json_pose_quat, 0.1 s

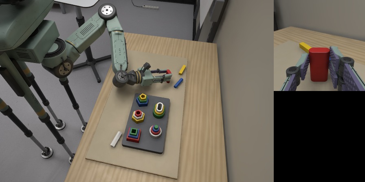R 752 96 70, 85 48 -21, 49 -87 0, 35. Base. Camera 724 -618 820, -10 61 -79, 98 17 0
{"arm": {"position": [0.752, 0.096, 0.070], "rotation": [0.157, -0.752, -0.197, -0.609], "gripper": 0.035}, "base": [0.000, 0.000, 0.000]}

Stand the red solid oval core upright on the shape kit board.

{"arm": {"position": [0.752, 0.096, 0.069], "rotation": [0.154, -0.752, -0.200, -0.609], "gripper": 0.050}}
